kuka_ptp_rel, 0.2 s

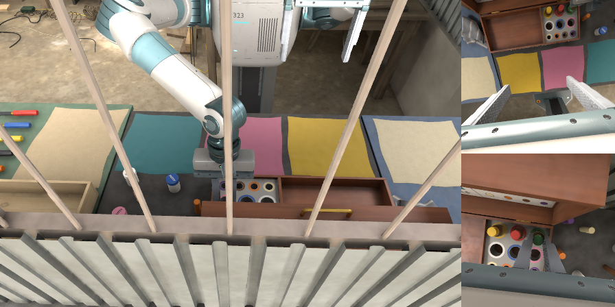R joints 115 13 -122 75 -69 67 -126, 751 -78 103, 21 0 -98, 0 -100 0, 22. L joints 141 26 -106 92 -45 97 -118, 509 120 375, 0 0 -100, 0 -100 0, 128. Torso joints 554. Base. Camera 1144 -45 784, -64 -3 -77, -3 100 -1

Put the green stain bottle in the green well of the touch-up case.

R: PTP_REL {A1 -0.28, A2 0.13, A3 -0.15, A4 0.37, A5 -0.36, A6 -0.41, A7 0.30}
R: GRIP(19.2)
